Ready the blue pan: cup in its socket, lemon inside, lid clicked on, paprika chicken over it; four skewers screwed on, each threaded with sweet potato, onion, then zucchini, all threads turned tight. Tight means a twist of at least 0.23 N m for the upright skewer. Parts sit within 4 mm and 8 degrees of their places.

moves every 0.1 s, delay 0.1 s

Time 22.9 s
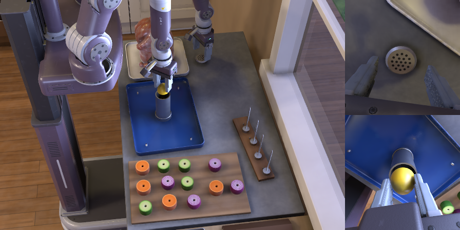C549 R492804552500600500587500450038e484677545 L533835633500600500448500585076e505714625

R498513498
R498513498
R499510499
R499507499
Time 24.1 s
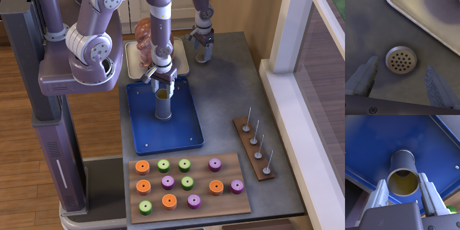C549 R492811551500600500587500450052e484684545 L533835633500600500448500585076e505714625

hold
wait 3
R499498499e500498499
R500487498500505500500e495489494
R503476496500511500500e493479488
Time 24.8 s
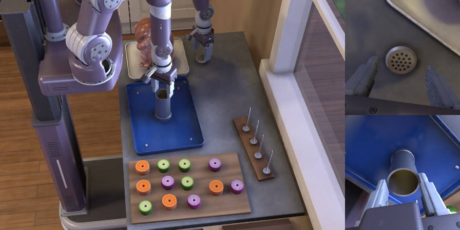C549 R492810551500600500586500449052e483682544 L533835633500600500448500585076e505714625

R511475489500522500500
R519482482500531500500
R523489479500535501500
R523493479500537501500
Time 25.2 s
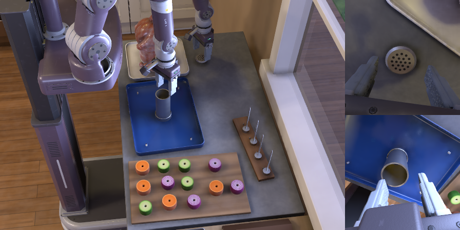C549 R498801546500600501563500422052e486675537 L533835633500600500448500585076e505714625

R521496480499537500500
R520496481499537500500
R519496482500536500500
R519496482500536499500
